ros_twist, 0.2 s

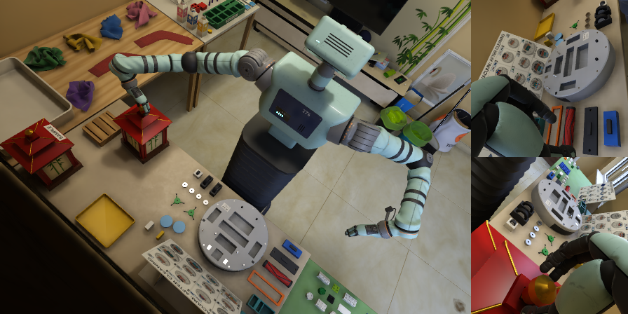R 309 -552 294, 1 0 -100, 12 99 0, 39, tips 13 14 104, 20 65 106, 5 65 105. L 172 465 335, 0 -1 -100, -64 77 -1, 18, tips 13 -18 104, 13 -60 106, 5 -37 63. Base. Camera 821 82 1320, -51 -15 -85, -59 77 22

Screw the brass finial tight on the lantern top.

right_twist: {linear: {x: 0.003, y: -0.004, z: -0.001}, angular: {x: 0.01, y: 0.00, z: 1.04}}
right_gripper: {position: 0.039}
right_thumb: {thumb_x: 0.000, thumb_y: 0.000, thumb_z: 0.000}
right_index: {index_x: 0.000, index_y: 0.000, index_z: 0.000}
right_middle: {middle_x: 0.000, middle_y: 0.000, middle_z: 0.000}
left_twist: {linear: {x: 0.003, y: 0.001, z: -0.001}, angular: {x: 0.00, y: 0.00, z: 0.00}}
left_gripper: {position: 0.018}
left_thumb: {thumb_x: 0.000, thumb_y: 0.000, thumb_z: 0.000}
left_index: {index_x: 0.000, index_y: 0.000, index_z: 0.000}
left_middle: {middle_x: 0.000, middle_y: 0.000, middle_z: 0.000}
cmd_vel: {linear: {x: 0.000, y: 0.000}, angular: {z: 0.00}}
